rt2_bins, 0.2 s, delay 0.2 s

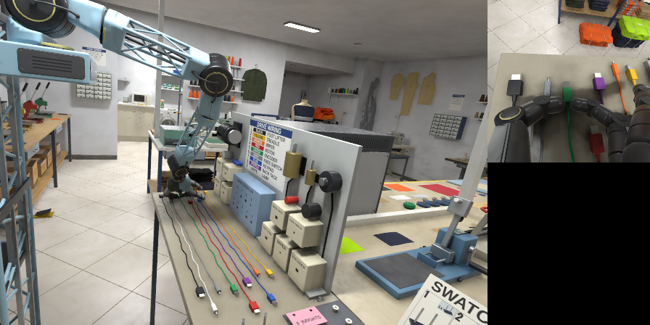R 547 371 12, 19 59 -78, 98 -13 14, 8, tips 0 -18 158, 30 116 164, 0 13 160, -30 119 162. Base. Camera 230 -982 565, 43 87 -24, 90 -41 11

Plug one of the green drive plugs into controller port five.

0 128 128 138 128 128 128 255 128 130 127 128 127 129 128 126 127 128 127 129 128 128 128
